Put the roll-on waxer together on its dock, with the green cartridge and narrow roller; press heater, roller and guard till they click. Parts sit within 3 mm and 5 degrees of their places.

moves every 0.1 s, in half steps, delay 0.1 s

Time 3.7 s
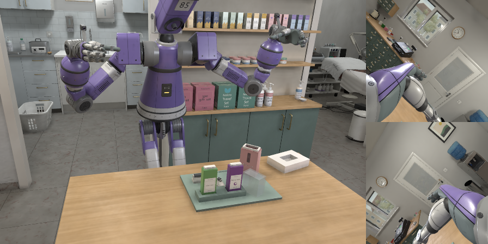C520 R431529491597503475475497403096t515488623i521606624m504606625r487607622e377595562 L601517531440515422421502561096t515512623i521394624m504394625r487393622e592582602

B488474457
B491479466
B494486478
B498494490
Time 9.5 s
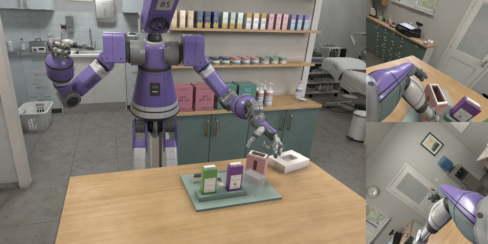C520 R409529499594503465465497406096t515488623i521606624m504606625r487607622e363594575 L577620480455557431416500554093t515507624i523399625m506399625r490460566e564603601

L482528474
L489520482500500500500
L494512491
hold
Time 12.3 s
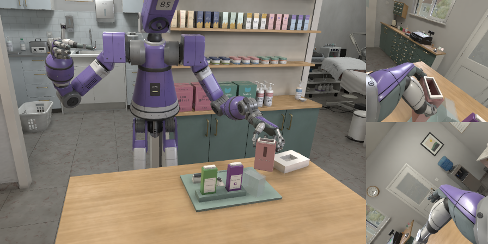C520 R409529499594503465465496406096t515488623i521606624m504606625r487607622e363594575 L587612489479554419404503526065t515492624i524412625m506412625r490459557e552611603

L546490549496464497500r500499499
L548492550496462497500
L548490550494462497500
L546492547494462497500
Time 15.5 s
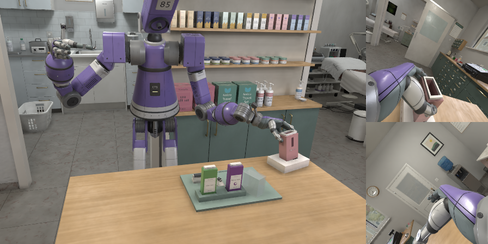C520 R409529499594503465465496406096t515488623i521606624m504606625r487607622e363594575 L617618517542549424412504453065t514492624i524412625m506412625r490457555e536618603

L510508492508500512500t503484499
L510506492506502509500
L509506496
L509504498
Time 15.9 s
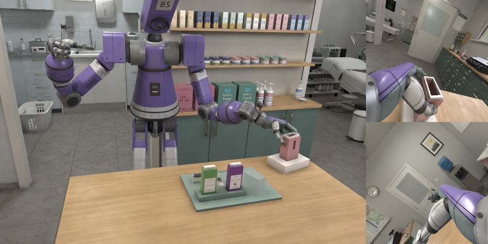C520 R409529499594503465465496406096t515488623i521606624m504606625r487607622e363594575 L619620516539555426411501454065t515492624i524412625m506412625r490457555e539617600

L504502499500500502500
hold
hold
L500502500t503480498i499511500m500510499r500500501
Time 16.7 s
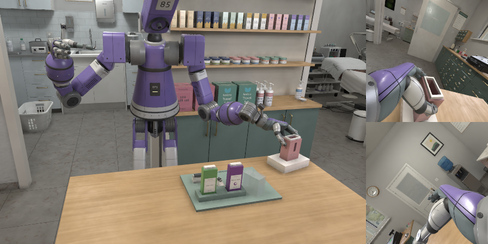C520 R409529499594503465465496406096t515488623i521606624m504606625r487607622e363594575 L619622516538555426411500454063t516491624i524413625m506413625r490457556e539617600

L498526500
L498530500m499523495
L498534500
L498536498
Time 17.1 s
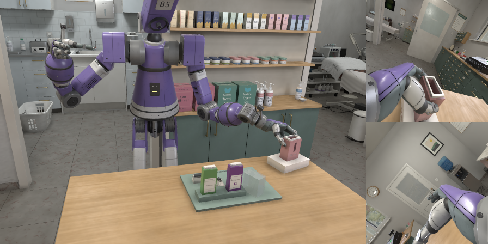C520 R409529499594503465465496406096t515488623i521606624m504606625r487607622e363594575 L619623516539554425411501454063t519491624i525413625m507413625r490457556e538617601

L498540498
L498540498
hold
L501526496
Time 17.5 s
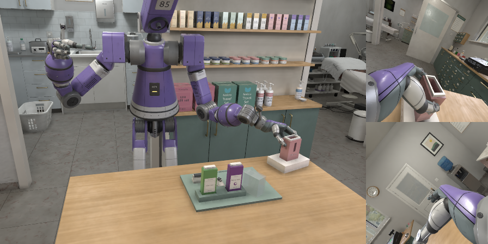C520 R409529499594503465465497406096t515488623i521606624m504606625r487607622e363595575 L619624516539553425411502455063t522491624i526412625m508413625r490457556e537617601

L501516496
L501506496
L501498496
L501494496
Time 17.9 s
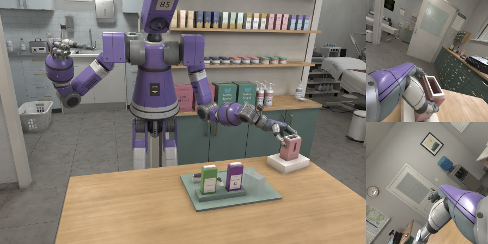C520 R409529499594503465465497406096t515488623i521606624m504606625r487607622e363595575 L619623516538555426411501455063t518491624i524412625m506413625r490457556e538617600

L500490498e509496496
L500488498t503454487i499525497r500500499
hold
L500490500
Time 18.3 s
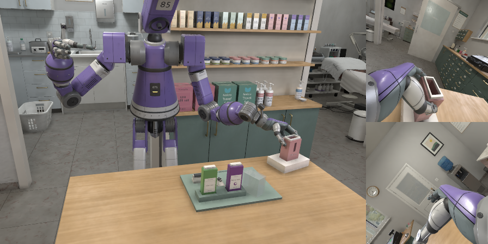C520 R410529499594503465465496406096t515488623i521606624m504606625r487607622e363594575 L619622515538556426411499454063t515491624i523412625m505412625r490457555e539617600

Lt506454487
hold
L500492502
Lt508454487
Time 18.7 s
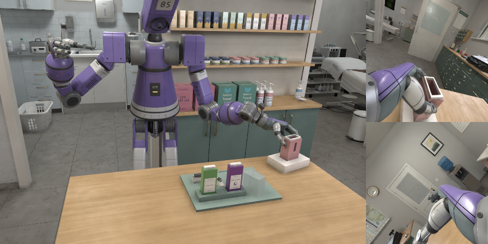C520 R410529499594503465465496406096t515488623i521606624m504606625r487607622e363594575 L620622515538556426411499454063t515491624i523412625m505412625r490457555e539617600

hold
hold
hold
L500502502t506460490i499522498m501520496
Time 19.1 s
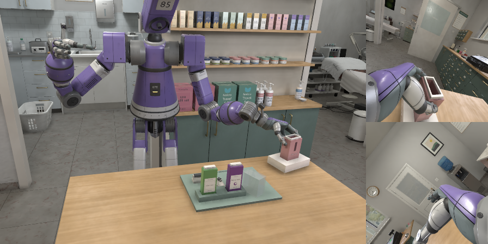C520 R410529499594503465465496406096t515488623i521606624m504606625r487607622e363594575 L620621515538556426411500454063t516491624i523412625m505412625r490457555e539617600

L500508502t503483498i499509500m500509499
Lt500501500i500499500m499500500
Lt500501500m500499500
L498502502t500501500i500498500m500498500
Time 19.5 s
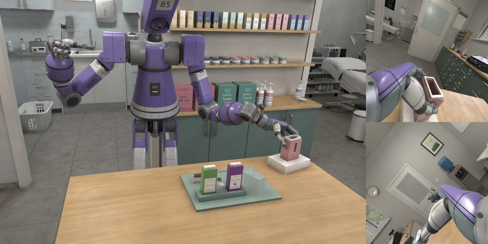C520 R409529499594503465465496406096t515488623i521606624m504606625r487607622e363594575 L620622515538555426411500454068t516494624i523411625m504411625r490457555e539617600

L495502503t501501500i500498500m500498500
L491494513t501503500i500496500m500496500r500500501
L485482524t500510499i501491500m501491500r500502505
L476466538t499513500i500490501m501487500r500501505
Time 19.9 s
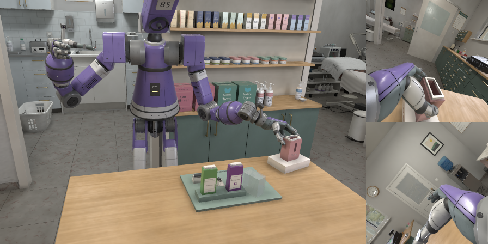C520 R409529499594503465465497406096t515488623i521606624m504606625r487607622e363594575 L618619519538555426411500454082t516500624i523403625m505403626r490458558e538617602

L466454542502504500500i500492500m501489500r500501505e495502546
L451452523502516498500t499504500i500496500m501496500r500501505
L442458495505528497500i501500500m501501500r500501505
L443474467507534497500i500503500m500504500
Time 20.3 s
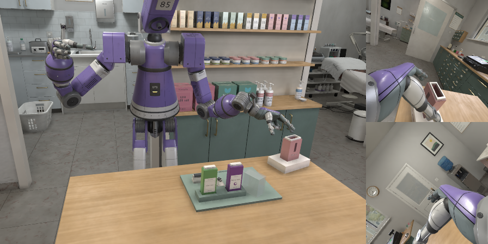C520 R409529499594503465465496406096t515488623i521606624m504606625r487607622e363594575 L608611523531557424407502463095t515507624i524398626m506396626r490459564e538617610

L446484451507536497500
L450490444507538497500i500499499e535486507
L451492446506538499500e540484504
L453492448506538499500t500499500e541484500
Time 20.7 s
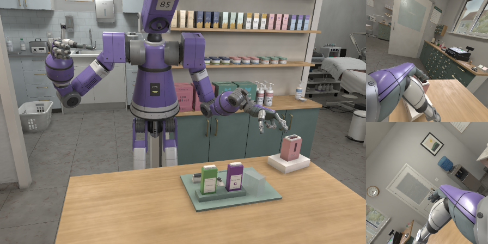C520 R409529499594503465465496406096t515488623i521606624m504606625r487607622e363594575 L596608511511560421401505490090t515507624i523404627m506399626r490459565e544615611

L453490448505538497500e542482494
L453490446505538497500e545480490
L455490447506536499500
L455490447507538497500
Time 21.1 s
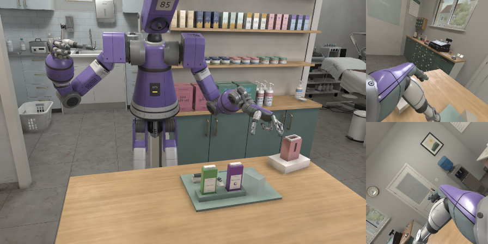C520 R409529499594503465465497406096t515488623i521606624m504606625r487607622e363595575 L585606500491564423402506517089t515506624i523404627m506400626r490459565e553611609

L457492449505536497500
L457490449505536497500
L457490449506538499500
L455490449506538499500
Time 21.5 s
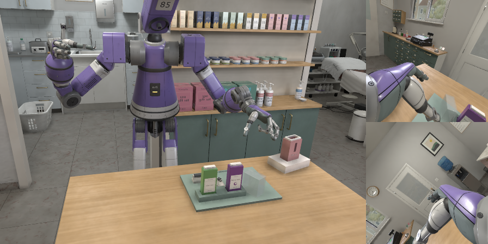C520 R409529499594503465465496406096t515488623i521606624m504606625r487607622e363594575 L575604489472567432410507544089t515506624i523404627m506400626r490459565e562605602

L457492449507536497500
L453490446507538497500
L454490444505538497500
L454490444505536497500
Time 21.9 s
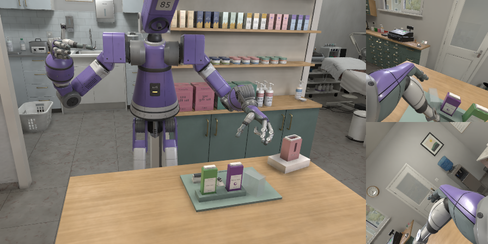C520 R409529499594503465465496406096t515488623i521606624m504606625r487607622e363594575 L563603477455571446428506569089t515506624i523404627m506400626r490459565e569598592

L454490444506536499500
L452488444506536499500
L450490442505536497500
L448492441505536497500
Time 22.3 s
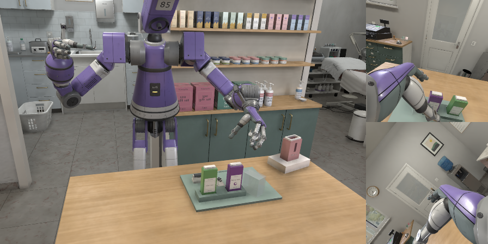C520 R409529499594503465465496406096t515488623i521606624m504606625r487607622e363594575 L554601467445574461446504584089t515506624i523404627m506400626r490459565e570592578

L448490441506536499500
L451490446504534499500
L454490451504530499500
L466494463502520498500
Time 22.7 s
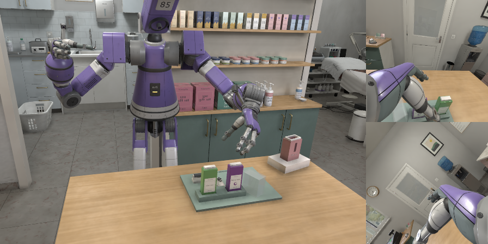C520 R409529499594503465465497406096t515488623i521606624m504606625r487607622e363594575 L542599455438576480470500595089t515506624i523404627m506400626r490459565e565586562

L478496476502512498500
L492500490500506498500
hold
hold
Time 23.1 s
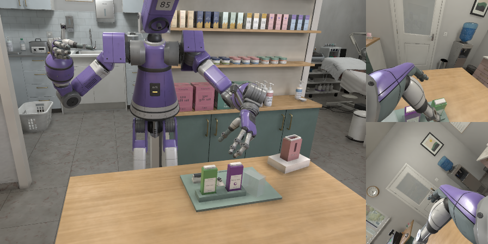C520 R409529499594503465465496406096t515488623i521606624m504606625r487607622e363594575 L540599453438576483474500597089t515506624i523404627m506400626r490459565e562584557

L500500500
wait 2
L494508499t500494500i501497498m500505500
L489518496t500488500i501503498m500511500
L485524495t500488500m500511500
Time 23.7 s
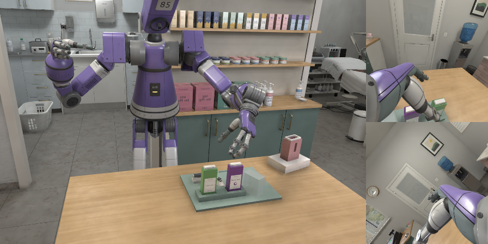C520 R409529499594503465465496406096t515488623i521606624m504606625r487607622e363594575 L539600453438576483474500597080t515500624i524405627m506405626r490459565e562585557

L483524495t500488500i500504498m500512500
L485524495t500489500i500506499m500512500
L484524497t500496500i500511500m500506500
L484526497t500497500i500512500m500505500
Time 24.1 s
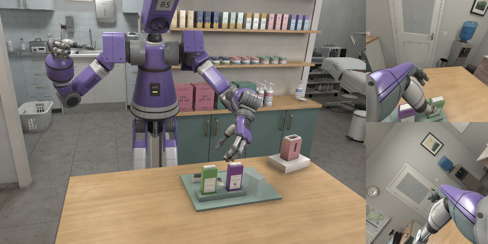C520 R409529499594503465465496406096t515488623i521606624m504606625r487607622e363595575 L536606452438576483474500597056t515487624i524414625m506419626r490459565e559587557

L483526495t500497500i500505500
L485526495t500501500m500501500
L485524495t500490499i499505500m500506499
L485524495t500499500i500502500m500501500
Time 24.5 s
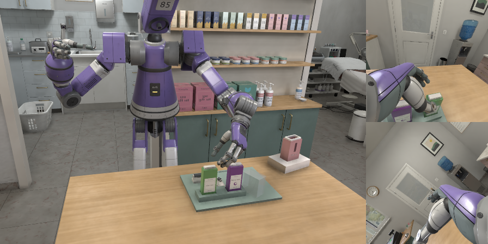C520 R409529499594503465465496406096t515488623i521606624m504606625r487607622e363594575 L533611451438576483474500597048t515485624i524421625m506422625r490459565e557590557

L483524495t500491499i500505500m500505499
L485524495t500503500i500499500m500498500
L485524495i500499500
L484522497502500500500
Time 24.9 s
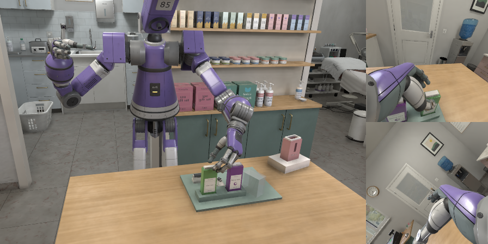C520 R409529499594503465465496406096t515488623i521606624m504606625r487607622e363594575 L529616450438576483474500597044t515482624i524423625m506423625r490459565e554591556

L486520497
hold
L498504500
hold
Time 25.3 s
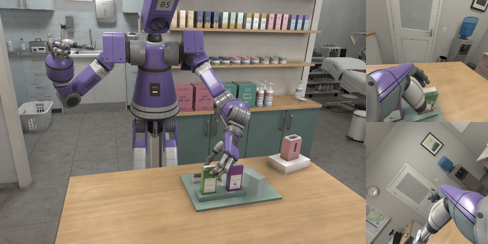C520 R409529499594503465465496406096t515488623i521606624m504606625r487607622e363594575 L527619450438576483474500597047t515484624i524422625m506422625r490459565e553592556

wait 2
Lt500495500i500505500m500505500
hold
Lt500495500i500505500m500505500
Lt500496500i500505500m500505500
Lt500497500i500505500m500505500
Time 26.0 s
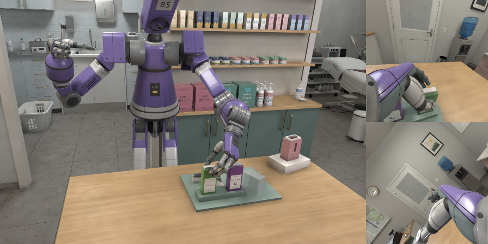C520 R409529499594503465465496406096t515488623i521606624m504606625r487607622e363594575 L527619450438576483474500597036t515479624i524428625m506428625r490459565e553592556

Lt500497500i500505500m501505500
Lt500497500i500505500m501505500
Lt500496500i500505500m500505500
Lt499496500i500505500m500505500
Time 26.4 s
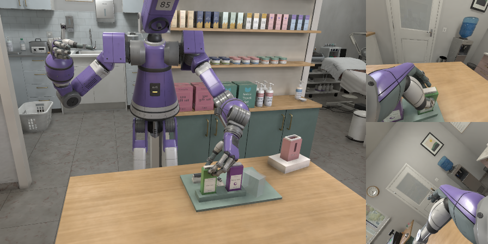C520 R409529499594503465465496406096t515488623i521606624m504606625r487607622e363595575 L527619450438576483474500597025t516475624i524435626m507435625r490459565e553592556

Lt499496500i500505500m500505500
Lt500501500i500506500m500501500
Lt500496499i500502499m500501499
Lt501489497i499503498m499504498r500500498
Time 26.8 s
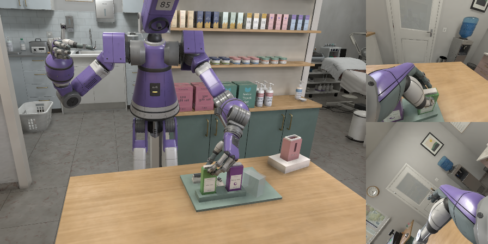C520 R409529499594503465465496406096t515488623i521606624m504606625r487607622e363594575 L527619450438576483474500597022t515475624i524439626m507437625r490459565e553592556

Lt502484496i499504498m499506498r500500497
L500492500i499506498m500506497
L500476500i499507498m500507497r500500497
L500452500r500500497
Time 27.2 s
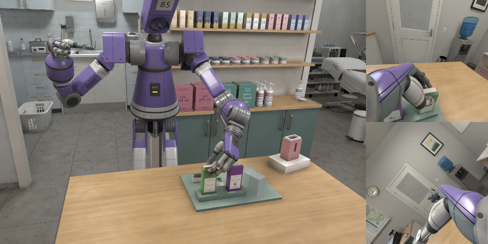C520 R409529499594503465465497406096t515488623i521606624m504606625r487607622e363595575 L527618450438576484474499597019t515472624i524438625m506438625r490459563e553592555

L500432500
L502416500r500499497
L506412503
L513410509498498500500
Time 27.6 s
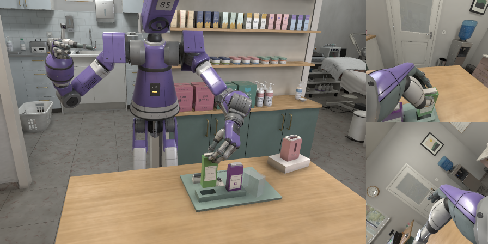C520 R409529499594503465465496406096t515488623i521606624m504606625r487607622e363594575 L528603450438576483474500596019t515472624i524438625m506438625r490459559e556587553

L523412519t501486497r500499498e532468502
L539418532496498501500
L553434543496496501500
L567452553496494501500
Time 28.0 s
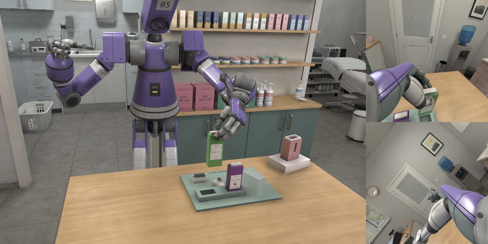C520 R409529499594503465465496406096t515488623i521606624m504606625r487607622e363595575 L534585455438576480472502596019t515472624i524438625m506438625r490457557e564582556

L578466562494494501500
L583480567492494499500
L585488569492494499500
L585492569494494501500
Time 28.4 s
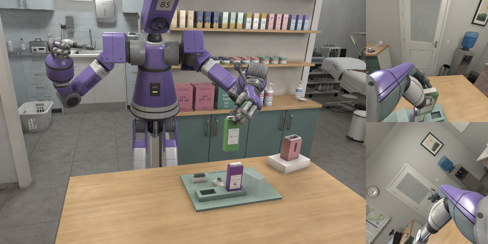C520 R409529499594503465465496406096t515488623i521606624m504606625r487607622e363595575 L552578469440575472466508594019t515472624i524438625m506438625r490457556e575581571

L587492569494494501500
L585490567494494501500
L585490569492494499500
L587490569492494499500
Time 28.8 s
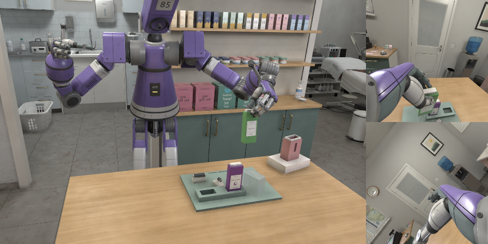C520 R409529499594503465465496406096t515488623i521606624m504606625r487607622e363595575 L571576484441573465462513592019t515472624i524438625m506438625r490457556e582580588

L587492569494492501500
L585492567494492501500
L587492569494494499500
L585496569494494499500
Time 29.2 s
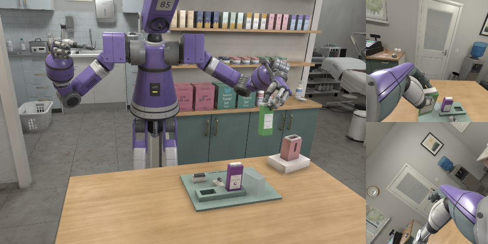C520 R409529499594503465465496406096t515488623i521606624m504606625r487607622e363595575 L587575496443571459458517589019t515472624i524438625m506438625r490457556e583581601

L585500569492494500500
L585506567492494500500
L585512567494492501500
L576522561496492501500
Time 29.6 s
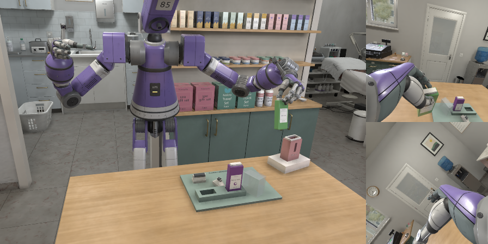C520 R409529499594503465465496406096t515488623i521606624m504606625r487607622e363595575 L608575513446568451453523585019t515472624i524438625m506438625r490457556e581584607

L566532551496494499500
L551534540496496499500
L532528524498498500500
L516516513
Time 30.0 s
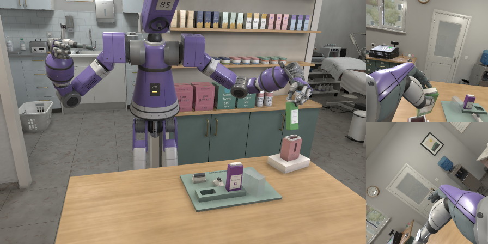C520 R409529499594503465465496406096t515488623i521606624m504606625r487607622e363595575 L619581521447567447450526583019t515472624i524438625m506438625r490457556e580586609

L505506505
hold
hold
hold
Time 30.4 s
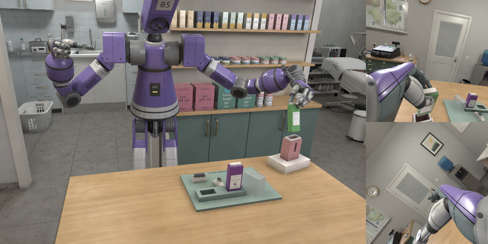C520 R409529499594503465465496406096t515488623i521606624m504606625r487607622e363594575 L620582522448567447450525583019t515472624i524438625m506438625r490457556e580586609

L500500500
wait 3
L500508498500500502500
L503516496
L503518494500500502500
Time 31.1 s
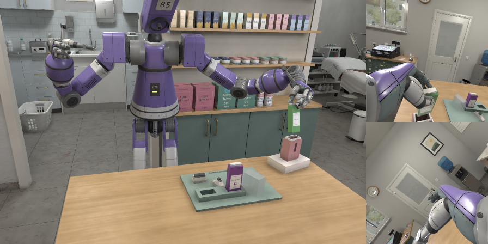C520 R409529499594503465465496406096t515488623i521606624m504606625r487607622e363594575 L620584522447567448450525583019t515472624i524438625m506438625r490457556e580586608

L503516496500500502500
L502514498
L502512500
L502512502t501486496m500506498r500499499
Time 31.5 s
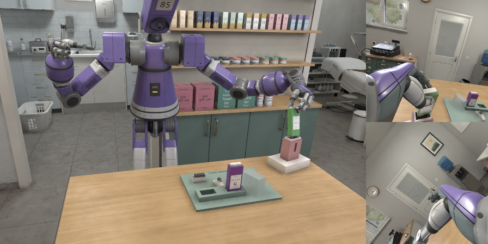C520 R409529499594503465465496406096t515488623i521606624m504606625r487607622e363594575 L620587521446566448450525583019t515472624i524438625m506438625r490457556e579587608

L501510504
L502504511
L505500515502500500500
L507500505510500502500
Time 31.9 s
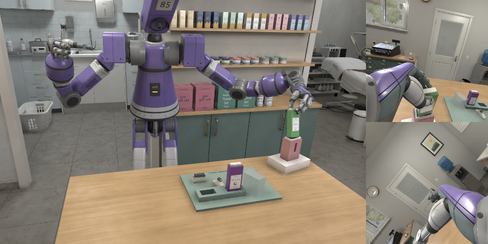C520 R409529499594503465465496406096t515488623i521606624m504606625r487607622e363594575 L621588523446566448449524583019t515472624i524438625m507437625r490456556e579587608

L506500489520500504500
L506502479526502505500
L505504474526504505500
L504506470526506503500
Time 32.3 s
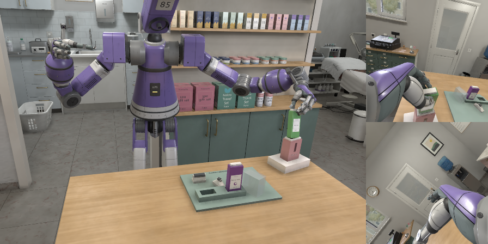C520 R409529499594503465465496406096t515488623i521606624m504606625r487607622e363594575 L622589520443572460450509586019t514472624i524438625m507437625r490456556e584579605

L502508470524506503500
L501506476
L497506483506500501500
L498504491
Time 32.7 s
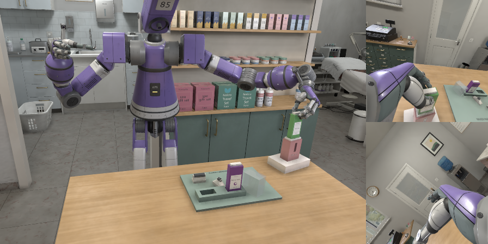C520 R409529499594503465465497406096t515488623i521606624m504606625r487607622e363594575 L622591515441575470453498588019t515472624i524438625m507437625r490456556e587573600

hold
hold
L500512500
L500530500
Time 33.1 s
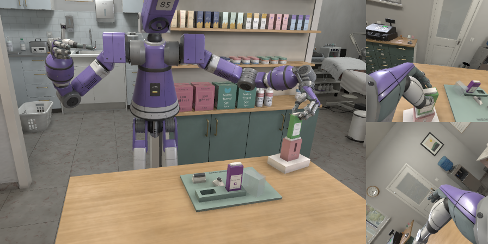C520 R409529499594503465465496406096t515488623i521606624m504606625r487607622e363594575 L622592514441575470452498588019t515472624i524438625m507437625r490456556e587573599

L498552500
L498564500
L500562500
L500556500
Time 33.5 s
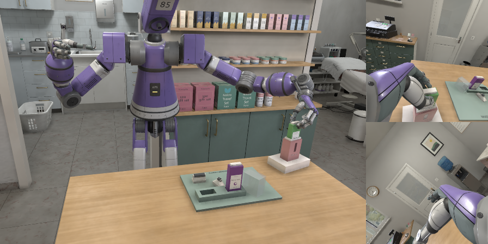C520 R409529499594503465465497406096t515488623i521606624m504606625r487607622e363594575 L622604515441575470452498588019t515472624i524438625m507437625r490456556e584578599

L500540500t503486496
L500528500
L500512500
hold
